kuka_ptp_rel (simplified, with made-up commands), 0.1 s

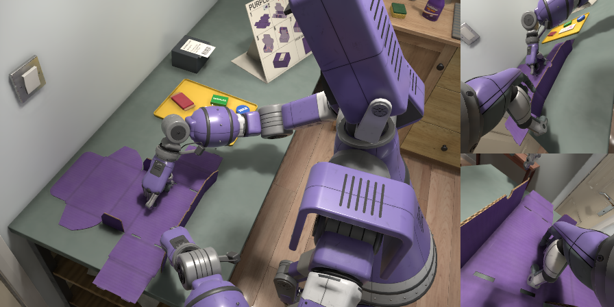R joints 57 15 -43 77 61 -72 -48, 496 4 -1, 1 -1 -100, 16 99 -1, 30, tips 16 16 107, 16 79 107, 7 44 74, -10 40 66. L joints 16 73 -22 136 55 -43 9, 351 191 90, 8 -7 -99, -72 68 -11, 41, tips 16 -9 117, 15 -86 119, 7 -43 74, -10 -40 66. Torso joints 486. Base. Camera 155 612 994, 16 -64 -75, -94 -33 8

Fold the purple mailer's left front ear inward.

R: PTP_REL {A1 -0.02, A2 0.00, A3 -0.03, A4 0.11, A5 -0.07, A6 -0.02, A7 0.11}
R: GRIP(35.6)
R: SET_index({index_x 0.1, index_y -1.3, index_z -0.1})
L: PTP_REL {A1 -0.54, A2 1.39, A3 -2.32, A4 -3.26, A5 6.53, A6 4.34, A7 -9.63}
L: GRIP(50.5)
L: SET_thumb({thumb_x -0.5, thumb_y 1.1, thumb_z 1.0})
